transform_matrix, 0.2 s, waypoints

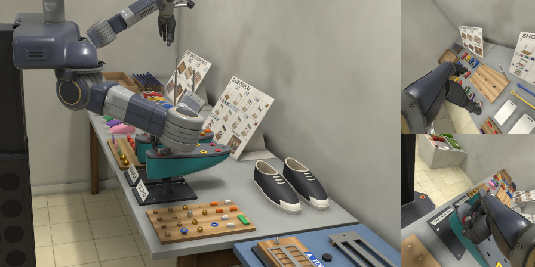R 349 -28 154, -2 5 -100, -37 93 5, 4, tips 17 32 106, 18 60 108, 6 44 64, -10 41 57, -22 41 52. L 539 558 429, -1 0 -100, -34 -94 1, 96, tips 15 12 123, 21 -106 124, 4 -106 125, -13 -107 122, -28 -104 102. Base. Camera -43 -1451 753, 33 88 -33, 94 -33 6
right matrix: -0.928 -0.373 -0.021 0.349 -0.374 0.926 0.046 -0.028 0.002 0.051 -0.999 0.154; gripper: 0.004; thumb: 0.017 0.032 0.106; index: 0.018 0.060 0.108; middle: 0.006 0.044 0.064; ring: -0.010 0.041 0.057; little: -0.022 0.041 0.052
left matrix: 0.939 -0.345 -0.005 0.539 -0.345 -0.939 -0.004 0.558 -0.004 0.005 -1.000 0.429; gripper: 0.096; thumb: 0.015 0.012 0.123; index: 0.021 -0.106 0.124; middle: 0.004 -0.106 0.125; ring: -0.013 -0.107 0.122; little: -0.028 -0.104 0.102
base: 0.000 0.000 0.000

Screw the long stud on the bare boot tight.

right matrix: -1.000 -0.025 -0.004 0.351 -0.025 0.998 0.050 -0.029 0.003 0.050 -0.999 0.153; gripper: 0.000; thumb: 0.018 0.041 0.103; index: 0.020 0.050 0.104; middle: 0.006 0.044 0.063; ring: -0.010 0.042 0.056; little: -0.021 0.041 0.052
left matrix: 0.938 -0.346 -0.005 0.539 -0.346 -0.938 -0.004 0.559 -0.003 0.005 -1.000 0.429
